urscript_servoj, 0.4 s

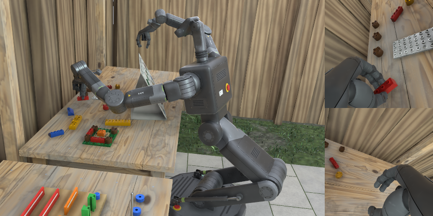R joints 145 46 -100 91 91 -81 45, 595 -233 288, 0 0 -100, 100 0 0, 38, tips 15 20 124, 24 73 125, 6 73 125, -10 40 66, -22 39 60. L joints 85 30 -39 61 71 -80 -30, 708 228 48, 0 1 -100, -68 74 0, 10, tips 16 -33 124, 23 -59 125, 6 -58 126, -9 -40 62, -21 -40 56. Torso joints 117. Base. Camera -482 1562 724, 42 -82 -38, -88 -47 6
servoj([2.5222, 0.8032, -1.7388, 1.5915, 1.5857, -1.4173, 0.7873]) # right
rq_move(154) # right
set_thumb([0.015, 0.020, 0.124]) # right
set_index([0.024, 0.073, 0.125]) # right
set_middle([0.006, 0.073, 0.125]) # right
set_ring([-0.010, 0.040, 0.066]) # right
set_little([-0.022, 0.039, 0.060]) # right
servoj([1.4754, 0.5163, -0.6886, 1.0612, 1.2339, -1.3912, -0.5309]) # left
rq_move(228) # left
set_thumb([0.016, -0.033, 0.124]) # left
set_index([0.023, -0.059, 0.125]) # left
set_middle([0.006, -0.058, 0.126]) # left
set_ring([-0.009, -0.040, 0.062]) # left
set_little([-0.021, -0.040, 0.056]) # left
set_torso([0.117])
set_base([0.000, 0.000, 0.0000])

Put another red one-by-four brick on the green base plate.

servoj([2.5216, 0.8029, -1.7391, 1.5906, 1.5855, -1.4169, 0.7867]) # right
rq_move(155) # right
set_index([0.024, 0.074, 0.125]) # right
set_ring([-0.010, 0.040, 0.065]) # right
servoj([1.3255, 0.7693, -0.5703, 1.4167, 1.3942, -1.5193, -0.5264]) # left
rq_move(255) # left
set_thumb([0.017, -0.054, 0.116]) # left
set_index([0.021, -0.049, 0.121]) # left
set_middle([0.005, -0.046, 0.120]) # left
set_ring([-0.010, -0.041, 0.057]) # left
set_little([-0.021, -0.041, 0.053]) # left
